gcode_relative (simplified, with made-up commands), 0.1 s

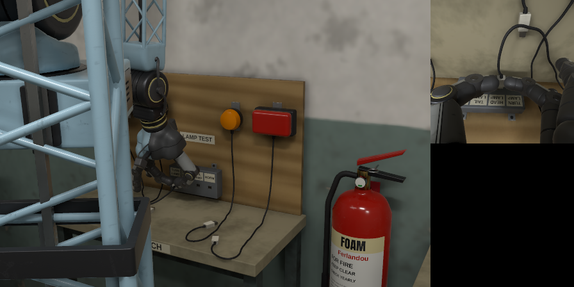R 619 -138 55, 33 -18 -93, 49 87 1, 7, tips 0 -17 158, 30 95 176, 0 13 161, -30 95 176. Camera -628 -245 501, 96 0 -27, 0 -100 -2

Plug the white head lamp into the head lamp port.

G91 G1 X1.6 Y-2.9 Z-1.6 A0.6 B0.3 C0.0 S0.0
